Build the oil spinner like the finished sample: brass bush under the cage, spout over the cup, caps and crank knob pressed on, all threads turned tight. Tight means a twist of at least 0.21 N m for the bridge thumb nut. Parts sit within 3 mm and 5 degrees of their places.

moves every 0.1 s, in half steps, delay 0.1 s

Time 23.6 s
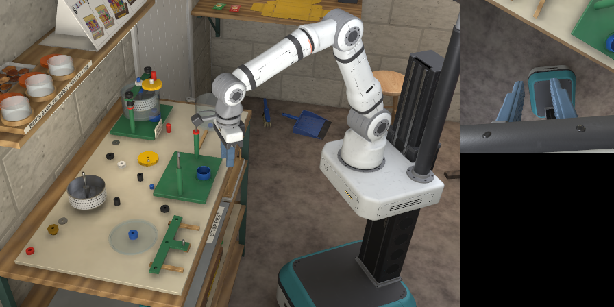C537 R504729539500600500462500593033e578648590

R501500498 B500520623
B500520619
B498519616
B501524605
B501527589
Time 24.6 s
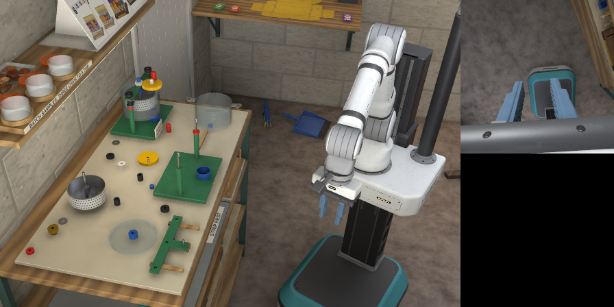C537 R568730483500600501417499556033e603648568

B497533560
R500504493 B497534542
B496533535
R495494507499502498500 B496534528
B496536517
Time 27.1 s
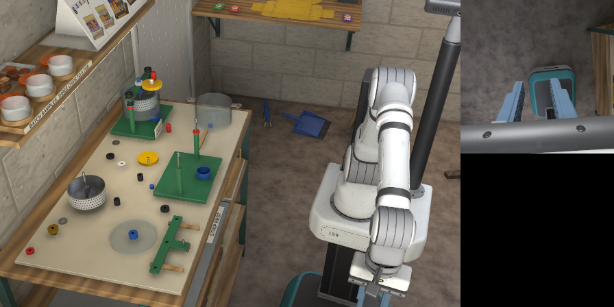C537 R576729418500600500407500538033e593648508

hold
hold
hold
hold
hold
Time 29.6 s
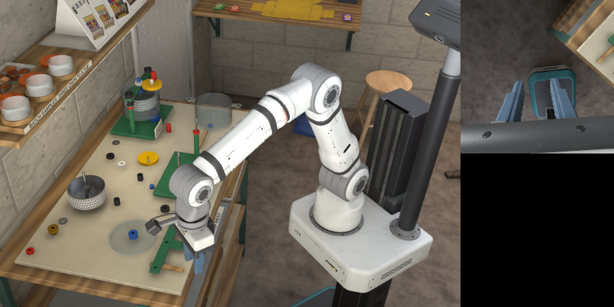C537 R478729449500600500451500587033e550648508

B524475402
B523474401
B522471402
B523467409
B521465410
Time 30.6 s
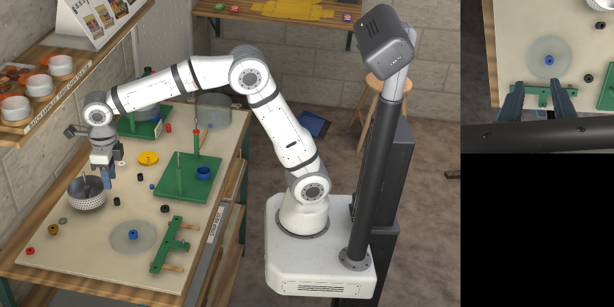C537 R420729522500600500510500600033e512648529

R500500498500498500500 B511450454
B508449458
R502498498 B506448466
B504446475
R502500500 B502445483
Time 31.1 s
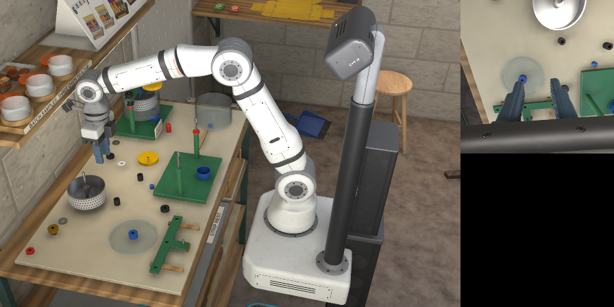C537 R411729546500600500525500597033e502648539

B501444491
hold
hold
hold
R499500498
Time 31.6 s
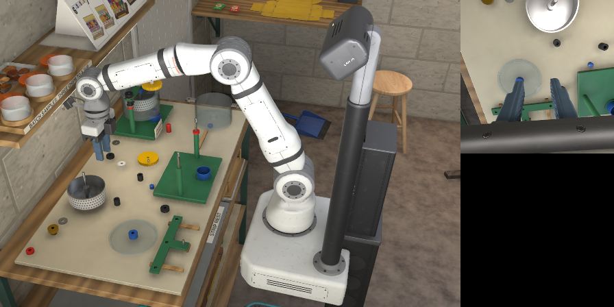C537 R411729548500600500527500596033e502648541

hold
hold
hold
hold
hold
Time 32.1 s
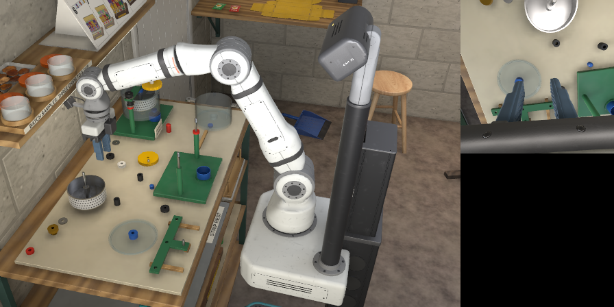C537 R411729548500600500527500596033e502648541

hold
R500512500500500500503 B500500500
R498528499
R498554499
R490580488
R477602478500498500500
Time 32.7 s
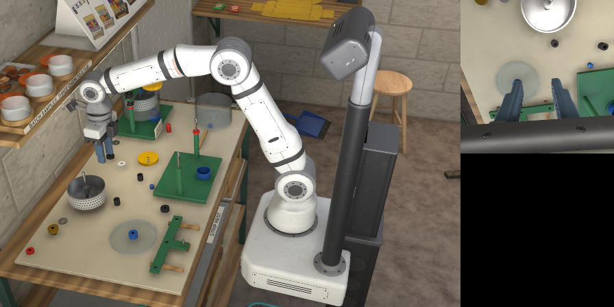C537 R412734550500600500528500596036e501649541

R459606466501498502500
R436592452501498504500
R415572439502498506500
R405554432502496508500
R401544431502496508500
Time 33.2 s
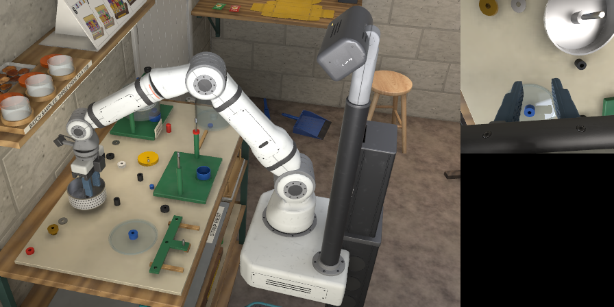C537 R399758540499600501527500596036e485659538

R397544432502498508500
R397546432500498508500
R399548432500498508500
R403548432500498508500
R411546438502498508500
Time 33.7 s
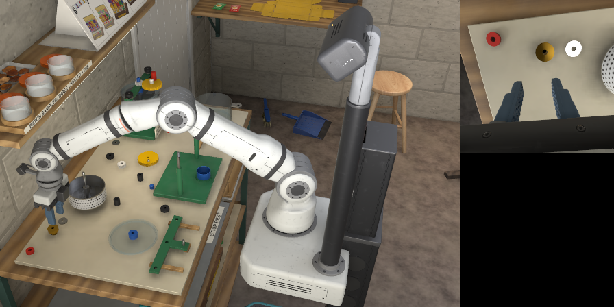C537 R374770522493600502524500597036e466680529

R424540447502498506500
R446526466499498504500
R467516478499498504500
R485504490
hold
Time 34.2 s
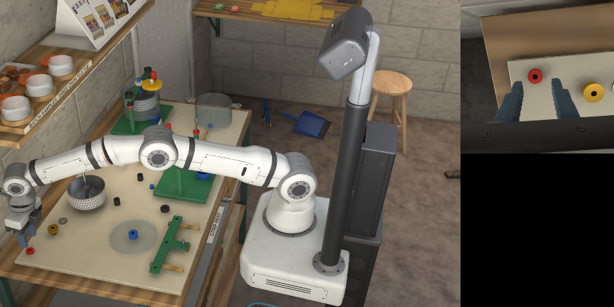C537 R357779511489599503523500597036e454703523

hold
hold
R501500502
hold
R501508502
R501518502
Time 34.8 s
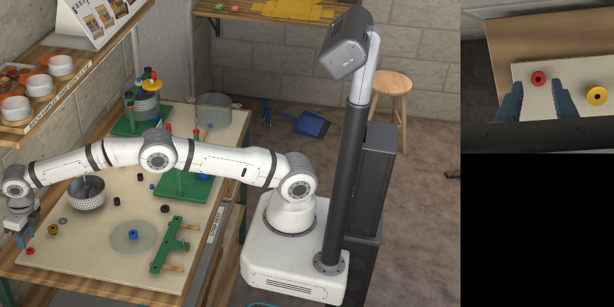C537 R357779510488599503522500597036e454704523

R501536502
R501544502
R500540500
R500526500
R502516499
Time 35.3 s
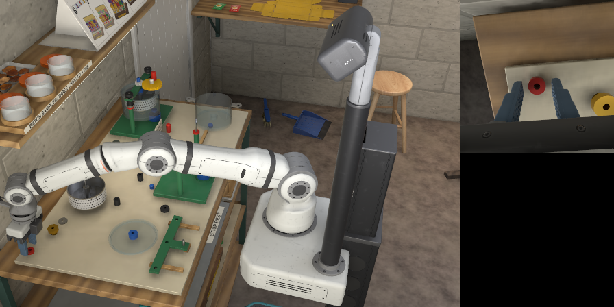C537 R357788511488599503522500597036e453707523

hold
R500502500
hold
R500500500
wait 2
R500500500500500500482
hold
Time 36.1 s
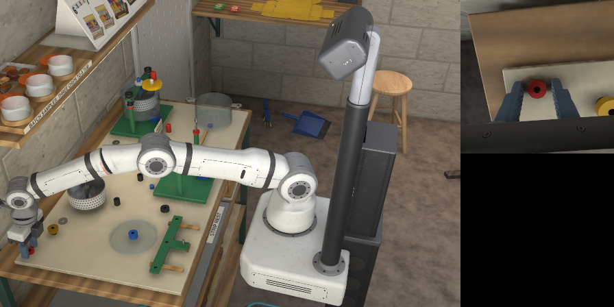C537 R357790511488599503522500597036e453708523

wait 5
R500498500500500500494
hold
hold
hold
hold
R502492501
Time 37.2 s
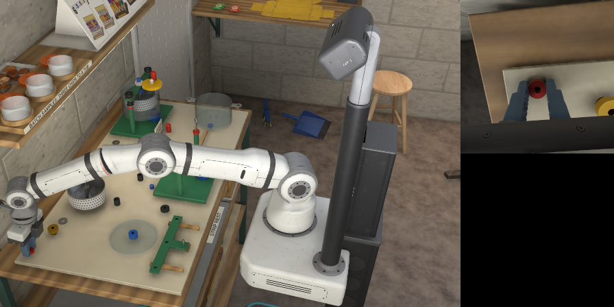C537 R357790511488599503522500597022e453708523

R504480501
R515462508
R535448519
R563440536
R590442551
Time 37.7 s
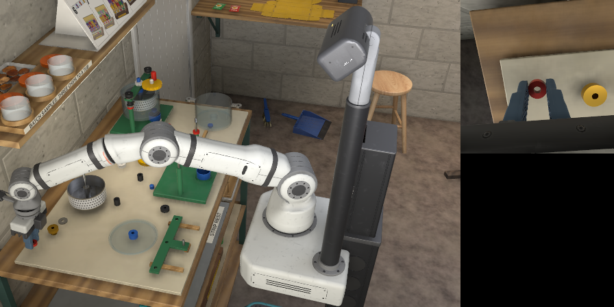C537 R361782513488599503522500597022e456700524

R607446559
R612450563
R612452563
R613452565
R613450565
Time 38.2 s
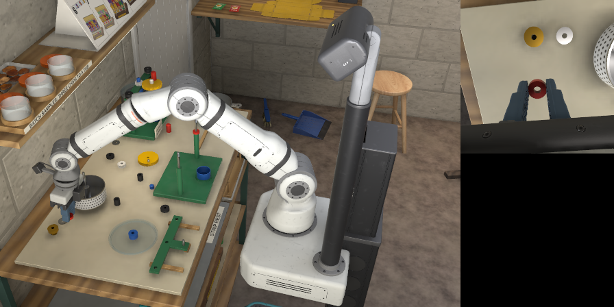C537 R387769528487599502522500597022e475669532

R613450565
R612450563
R612450563
R610450564
R610450564
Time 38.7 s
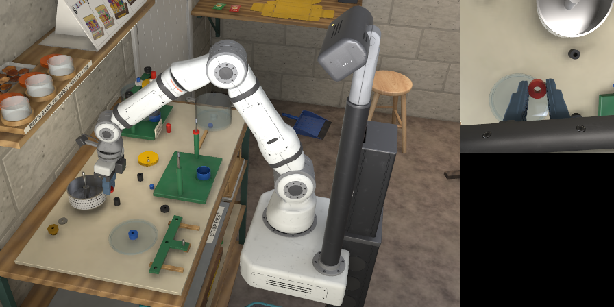C537 R416756544487599502522500597022e499649539

R610450564
R612450563
R612450563
R610450564
R603452562
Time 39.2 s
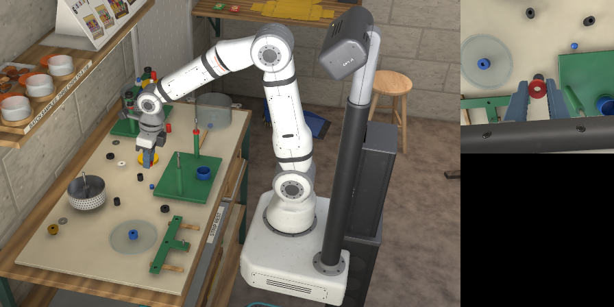C537 R444744560487599502522501597022e527639541

R595456556
R575466543
R548478530501500498500
R524488518
R509494508
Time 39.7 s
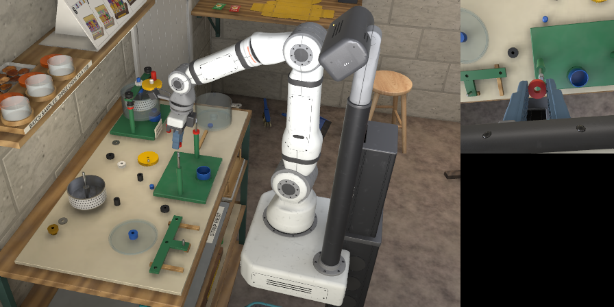C537 R462735571488599502522500597022e547637537

hold
hold
hold
R499512502
R497522503
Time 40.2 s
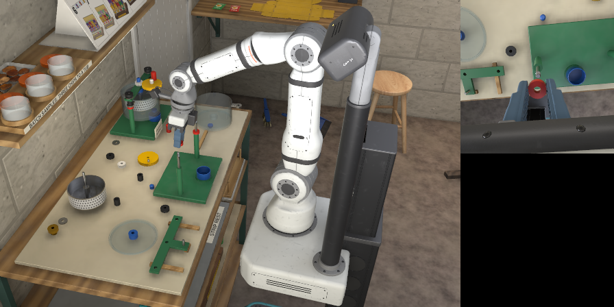C537 R463735572488599503522500597022e548637537

R494532502
R492534502
R496530501
R498524501
R500520500
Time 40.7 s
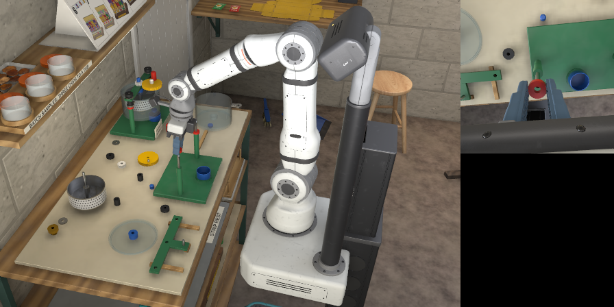C537 R462742572488599503522500597022e543637539

R500522500
R500520500
R500516500
R500508500
hold
